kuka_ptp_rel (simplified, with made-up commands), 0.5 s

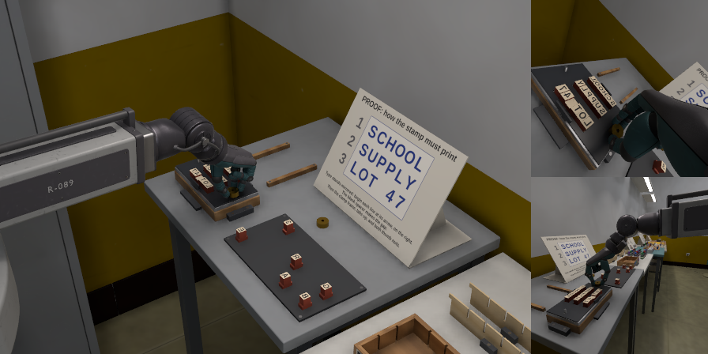R joints -16 83 10 7 -48 -11, 609 196 56, -2 1 -100, 91 41 -1, 18, tips 15 32 122, 23 63 123, 6 66 122, -8 28 65, -17 31 57. Torso joints 693. Base. Camera 175 -1033 963, 32 76 -56, 91 -41 -4

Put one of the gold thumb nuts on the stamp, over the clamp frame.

PTP_REL {A1 -11.17, A2 0.62, A3 48.6, A4 -37.73, A5 -25.48, A6 78.88}
GRIP(3.3)
SET_thumb({thumb_x -0.2, thumb_y -0.6, thumb_z -0.1})
